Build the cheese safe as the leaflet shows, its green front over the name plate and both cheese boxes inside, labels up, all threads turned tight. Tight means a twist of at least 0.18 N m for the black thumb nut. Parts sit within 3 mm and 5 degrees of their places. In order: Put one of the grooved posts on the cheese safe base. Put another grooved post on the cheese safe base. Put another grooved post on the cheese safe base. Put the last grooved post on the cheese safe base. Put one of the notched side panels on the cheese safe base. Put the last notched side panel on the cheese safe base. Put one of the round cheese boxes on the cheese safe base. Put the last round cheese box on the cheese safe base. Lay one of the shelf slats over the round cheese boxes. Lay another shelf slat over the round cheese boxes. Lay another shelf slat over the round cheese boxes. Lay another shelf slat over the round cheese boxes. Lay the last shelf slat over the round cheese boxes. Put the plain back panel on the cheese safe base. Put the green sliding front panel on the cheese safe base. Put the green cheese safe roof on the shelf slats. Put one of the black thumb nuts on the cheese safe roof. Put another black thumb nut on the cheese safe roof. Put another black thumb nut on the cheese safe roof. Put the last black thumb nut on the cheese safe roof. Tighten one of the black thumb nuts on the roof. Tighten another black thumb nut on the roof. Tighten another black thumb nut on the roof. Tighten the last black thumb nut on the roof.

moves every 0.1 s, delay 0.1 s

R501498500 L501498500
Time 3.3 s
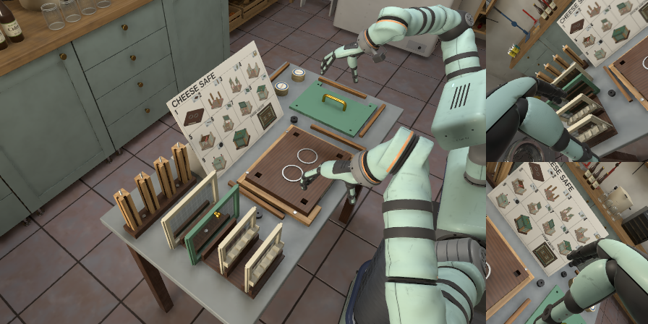C549 R571650471500600500411500545081t513490603i518589604m503590605e655625496 L544644362500600500589500455080t513510603i518411604m503410605e564632283

R502494499 L502495499
R504486498500500501500e498495501 L504486498500500501500e499492501
R504477498e498488501 L505477498e500483500
R504471499501500501500e498481499 L504472498e502477500
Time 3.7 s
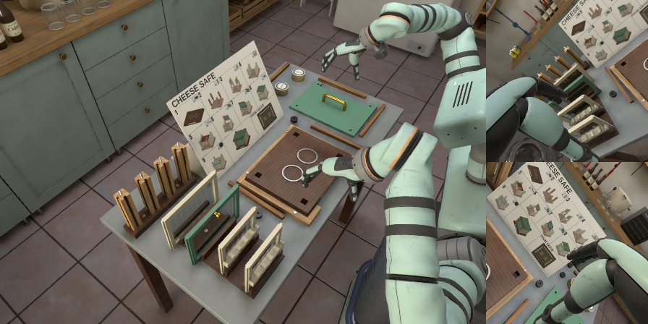C549 R571645471499600500411499545081t513490603i518589604m503590605e655624496 L545640361499600500589501455080t513510603i518411604m503410605e563630284

R503475499e497481498 L503475499e501478501
R500480500e498482498 L500479500e501479501
R498483501e498483498 L498483501e502480500
R498487501499500499500e498485499 L498486502e502482499
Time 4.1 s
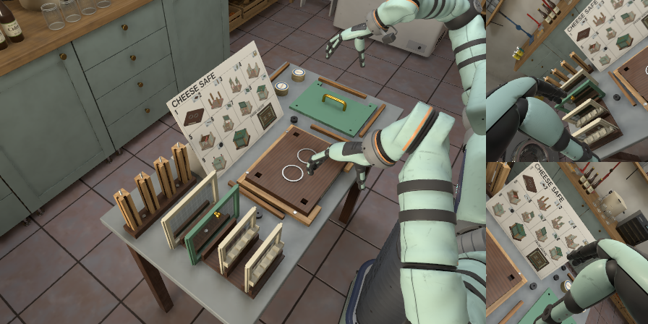C549 R572635471499600501411499545081t513490603i518589604m503590605e656615495 L545629361499600500589501455080t513510603i518411604m503410605e565620283

R498494501e498489500 L498493502500500500500e500487499
R499499501e497497501 Le498496500
hold
L500499500
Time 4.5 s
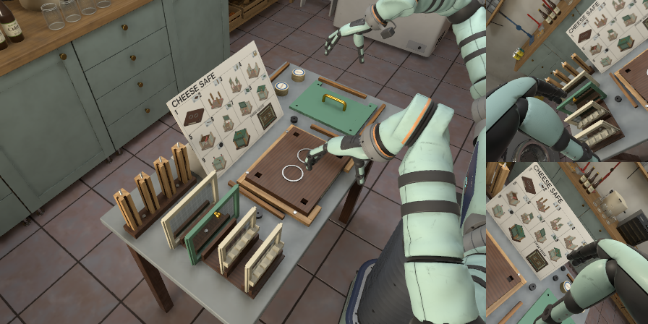C549 R571633471500600500411500545081t513490603i518589604m503590605e655610495 L545627361500600500589500455080t513510603i518411604m503410605e565614283

hold
hold
R499500496t500506501i500494501m500494500 L500502496
R492504493t500511501i500489501m500488500 L495509493
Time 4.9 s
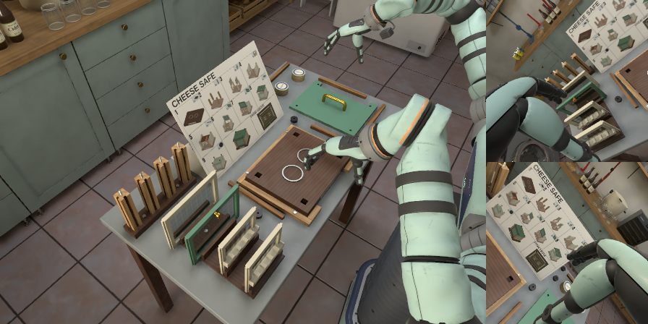C549 R570633471500600500411500545081t513490603i518589604m503589605e655611495 L544628362500600500589500455080t513510603i518411604m503410605e565615283

R483509488t500511501i500488501m500488500 L487518489
R475514483t500512500i500489500m500488500 L480527485
R469518478t500511500i500489500m500488500 L476534481
R464521474t500501500i500500499m500499500 L473538478
